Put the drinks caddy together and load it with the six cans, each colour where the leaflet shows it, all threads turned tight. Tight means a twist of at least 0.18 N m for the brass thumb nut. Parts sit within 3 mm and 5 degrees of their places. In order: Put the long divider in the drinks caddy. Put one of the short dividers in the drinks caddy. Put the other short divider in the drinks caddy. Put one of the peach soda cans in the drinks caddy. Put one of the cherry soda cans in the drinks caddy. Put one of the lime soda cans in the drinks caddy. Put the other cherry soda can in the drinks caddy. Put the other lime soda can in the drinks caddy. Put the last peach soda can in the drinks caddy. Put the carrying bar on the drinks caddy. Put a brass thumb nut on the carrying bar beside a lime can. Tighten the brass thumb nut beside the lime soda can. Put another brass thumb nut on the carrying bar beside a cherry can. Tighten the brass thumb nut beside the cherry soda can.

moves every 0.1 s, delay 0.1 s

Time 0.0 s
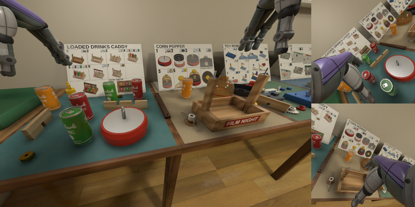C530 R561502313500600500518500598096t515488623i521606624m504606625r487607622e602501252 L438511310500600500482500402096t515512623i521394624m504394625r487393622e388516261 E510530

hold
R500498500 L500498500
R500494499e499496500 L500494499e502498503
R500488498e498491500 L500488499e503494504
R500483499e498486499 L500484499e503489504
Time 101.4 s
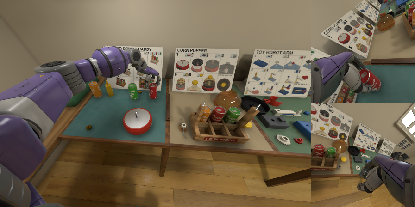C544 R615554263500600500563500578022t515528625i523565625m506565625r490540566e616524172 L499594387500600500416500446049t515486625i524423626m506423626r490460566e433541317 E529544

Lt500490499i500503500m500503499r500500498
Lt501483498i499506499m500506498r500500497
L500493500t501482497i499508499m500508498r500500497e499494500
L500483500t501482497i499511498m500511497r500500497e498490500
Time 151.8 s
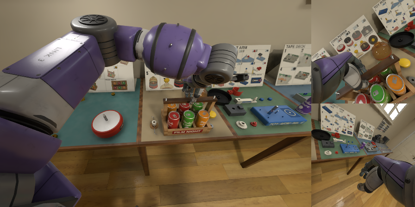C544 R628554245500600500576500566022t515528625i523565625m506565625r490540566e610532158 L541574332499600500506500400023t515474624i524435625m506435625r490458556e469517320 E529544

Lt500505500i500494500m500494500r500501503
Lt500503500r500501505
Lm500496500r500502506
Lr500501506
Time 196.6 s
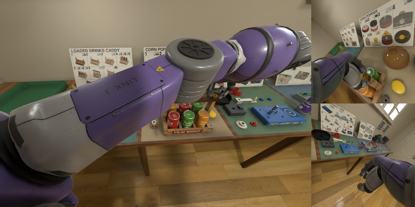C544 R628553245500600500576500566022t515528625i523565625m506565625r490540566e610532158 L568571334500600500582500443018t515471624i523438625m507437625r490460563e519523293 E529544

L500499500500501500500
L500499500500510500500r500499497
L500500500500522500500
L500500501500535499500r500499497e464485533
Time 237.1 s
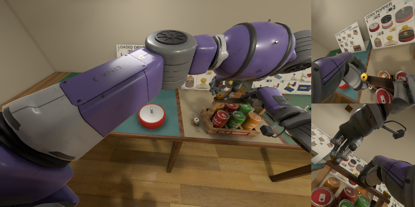C544 R599573329506573569505431572000t516551621i525555626m506554626r490542559e613563206 L572569333502600499560498420027t515475625i524433626m507431625r490459566e512522300 E529544

Lt500498500i500507500m500505500
Lt500501500i500502499m500505500
Lm500505500
L501502501500502500500t500497499i499505499m500501500
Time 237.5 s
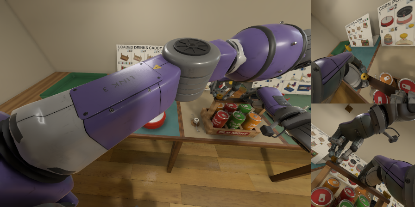C544 R599573329506573569505431572000t516551621i525555626m506554626r490542559e613563206 L572570333501600499573498432020t515473625i524438626m507437626r490459566e518523294 E529544

L502502501500513500500t500491498i499508499m499503498
L502501501500526500500t501487497i499510498m499505497r500500497e473492526
L501501501500539500500
L501501501499548500500i498509497r500500497e455490534
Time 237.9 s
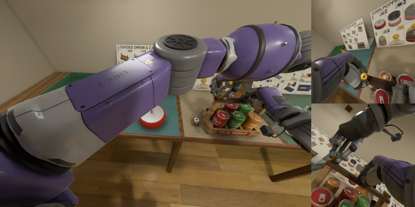C544 R599573329506573569505431572000t516551621i525555626m506554626r490542559e613563206 L572570333501600499559499419018t515471624i525439626m506438625r490459565e512522300 E529544

L501501501499552499500t501487497m500506498r500500497
L501501500500553499500t501486496i497510497e453495527
L501501500500553499500t501485496r500500497
L501502500499552499500r500499497
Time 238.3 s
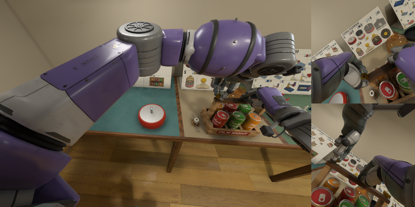C544 R599573329506573569505431572000t516551621i525555626m506554626r490542559e613564206 L572570333501600499488499401017t515471624i524439626m506439625r490459561e493519313 E529544

L501502500499553499500i498512496e461509515
L501502500499553499500t501486496r500499497
L501502500499551499500
L501501501499548499500
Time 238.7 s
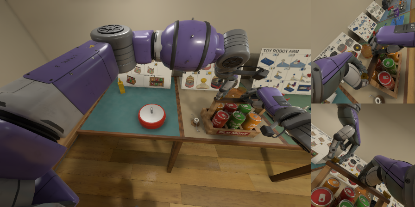C544 R599573329506573569505431572000t516551621i525555626m506554626r490542559e613563206 L572570332500600499423500437017t514470624i524439626m506438625r490458558e477522320 E529544

L501501501500547499500m500507497r500499499
L501502501500546499500
L501502501500543500500t501492498i499506498m500504498
L501501500500538500500t500499500i500501500m500501500r500501500
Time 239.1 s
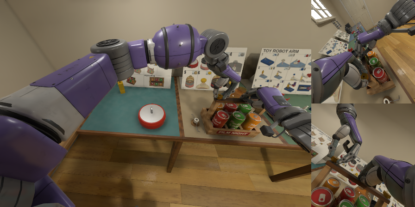C544 R599573329506573569505431572000t516551621i525555626m506554626r490542559e613564206 L572570332501600499400501500017t514470624i524440626m506438625r490457556e476530320 E529544

L501501500499527500500t500501500i500499500m500499500e520503493
L501502501t500501500i500498500m500498500
L501502501500497500500t500501500i500497500m500497500
L500502502501483500500t500501500i500496500m500497500
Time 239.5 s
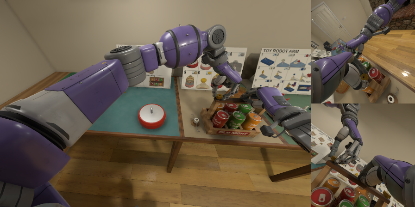C544 R599573329506573569505431572000t516551621i525555626m506554626r490542559e613563206 L572570332501600498408502539021t514473625i524439626m506437625r490458556e484532318 E529544

L500502502500471501500t501506499i499490499m500493500r500501504
L501501502499461501500r500501505e477485505
L501500502500457500500t501503500i500495499r500500507
L501501501500454500500t500499500i500499500r500501506
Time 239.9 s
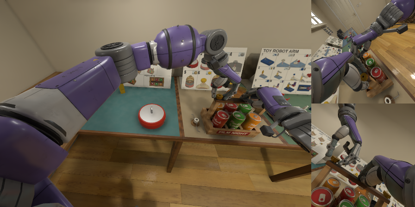C544 R599573329506573569505431572000t516551621i525555626m506554626r490542559e613564206 L572570332500600498400500502033t515478624i524430626m506430625r490459559e476529320 E529544

L501502501499454500500e504492499
L502500502499451500500t500499500r500501503
L502501502499449501500
L501500501500447501500
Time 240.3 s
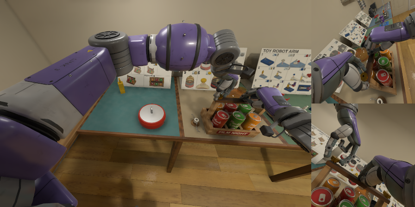C544 R599573329506573569505431572000t516551621i525555626m506554626r490542559e613564206 L572570332501600498421500438033t515477624i524429626m506429625r490460565e477524320 E529544

L501501502500447501500e539493485
L501501502499447501500e543491480
L501501501499447502500
L501500501500446502500e549497469
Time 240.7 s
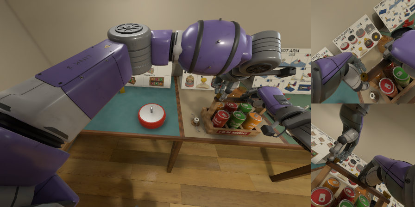C544 R599572329506573569505431572000t516551621i525555626m506555626r490542559e613563206 L572569332502600498487498401033t515477624i524429626m506429625r490460566e492520314 E529544

L500502500499446502500t500499500i500502500m500502500
L500501500499454501500t500495500i500506500m500505500
R500514502 L500503499499463501500
L500502500499478501500t500496500i500506500m500505500
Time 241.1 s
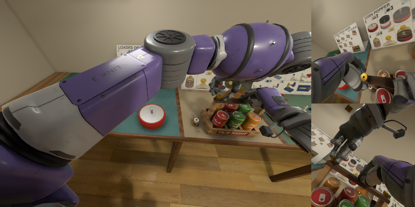C544 R599574329506573569505431572000t516551621i525555626m506554626r490542559e613564206 L572570333502600499558498418030t515476624i524431626m506431625r490460566e512522301 E529544

L500502500500491501500t500496500i500506500m500505500
L501501501500498501500t500496500i500506500m500505500
L501501501t500501500i500501500m500505500
Lt500499499i500503499m500501499
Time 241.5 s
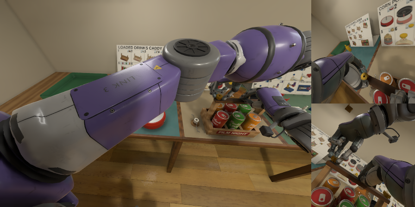C544 R599574329506573569505431572000t516551621i525555626m506555626r490542559e613564206 L572570333501600499573498432020t515472625i524437626m506437626r490460566e518524294 E529544

L501502501500501500500t501493498i499506498m500503498r500499499
L501502501500511500500t501487497i499508498m500505498r500500497
L501501501500524500500t501485496i498509497m500507497
L501501502500537499500r500500497e464490534
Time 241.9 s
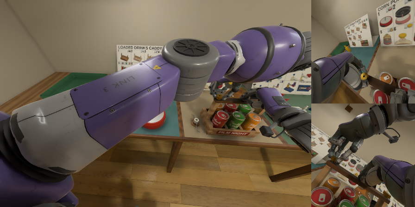C544 R599574329506572569505431572000t516551621i525555626m506555626r490542559e613564206 L572570333500600499569499427018t515471624i524438626m506438625r490460565e516523296 E529544

L501501502500546499500i498509497r500500497
L501501501499552499500t501488497i499508498m500505498r500500497
L501501501499552499500t501486497m500506498r500500497e453496528
L502501500500553499500r500499497
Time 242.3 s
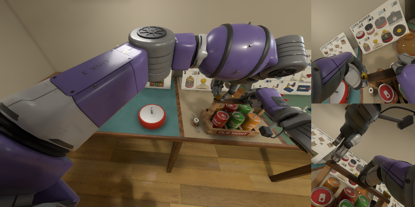C544 R599574329506573569505431572000t516551621i525555626m506555626r490542559e613564206 L572571333501600499512499401017t515471624i524438626m506439625r490460561e499521310 E529544

L502501500500553499500t502486496r500499497
L502501500499552500500i498509497e460508515
L501502500499552499500
L501501500500551499500m500507497r500499499e475513508
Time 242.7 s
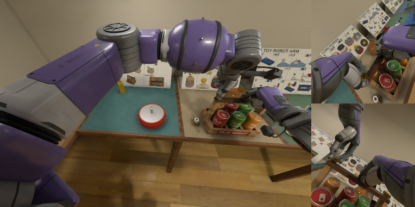C544 R599572328506572569505431572000t516551621i525555626m506555626r490542559e613564206 L572569332500600499439499421017t515470624i524438626m506438625r490459557e481520318 E529544

L501501500500548499500
L501502500500547499500
L501502500499546499500r500499499
L501501500499545499500t501491498i499506498m500505498
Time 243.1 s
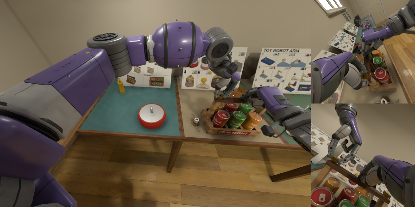C544 R599572329506573569505431572000t516551621i525555626m506555626r490542559e613564206 L572569332501600499402500480017t515470624i524438626m506438625r490458556e474527321 E529544

L501501500500539500500t500498500i500501500m500501500r500500501e523509493
L501501500500531500500t500501500i500499500m500499500r500501501
L501502500500516500500t500501500i500498500m500498500
L501503501500500500500t500501500i500497500m500498500
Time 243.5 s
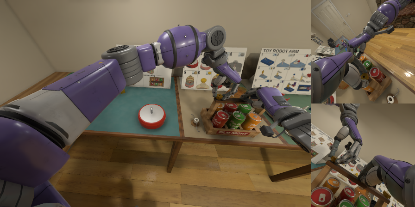C544 R599573329506573569505431572000t516551621i525555626m506555626r490542559e613564206 L572570332501600498407502535019t515472625i524438626m506437626r490458557e483532319 E529544

L500502502500485501500t500501499i500497500m500497500
L501502502500473501500t500505500i500491500m500493500r500501502
L501501501500464501500t500506500i500493500r500501505e478486506
L501500501500457501500t500503500r500501506
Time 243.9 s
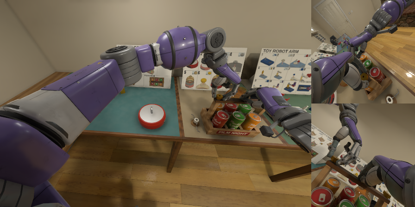C544 R599573329506572569505431572000t516551621i525555626m506555626r490542559e613564206 L572570332501600499402501519026t515475624i524434626m506433625r490459557e479532320 E529544

L500500501499454500500r500501506
L501501501499454500500e501491499
L501501502499452500500r500500503
L502501502499449500500
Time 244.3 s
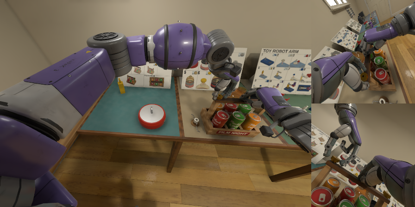C544 R599574329506573569505431572000t516551621i525555626m506555626r490542559e613564206 L572571332500600498410500456034t515478624i524429626m506429625r490460564e475525321 E529544

L502501502500448501500
L501501501500447501500e541490485
L501501501500446501500
L501501502500447502500e546494476
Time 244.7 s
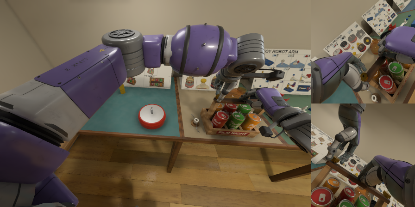C544 R599574329506573569505431572000t516551621i525555626m506555626r490542559e613564206 L572571332502600498465499406034t515478624i524429626m506429625r490460566e487523317 E529544

L500502501499447502500
L500500500499447502500i499503499m500501500
L501500500499451501500t500495500i499507499m500505500
L500502499499460501500i500506500
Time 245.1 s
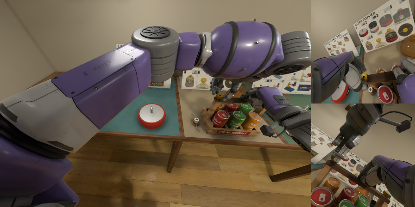C544 R599573329506573569505431572000t516552621i525555626m506555626r490542559e613564206 L572569333502600499540498408034t515478624i524429626m506429625r490460566e506521306 E529544

L500502499499474501500i500504500m500505500
L500502500499489501500t500496500i500504500m500505500
Lt500496500i500505500m500505500
Lt500496500i500501500m500505500
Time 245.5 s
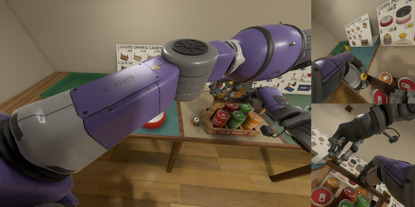C544 R599573329506572569505431572000t516552621i525555626m506555626r490542559e613564206 L572570332501600498573498431022t515473624i524436625m506436626r490460566e518524295 E529544

Lt500499500i500501500m500501500
Lt501494498i499503498m500503498r500500499
Lt501489497i499506498m500505497r500500497
L501502500t501490497
Lr500500497
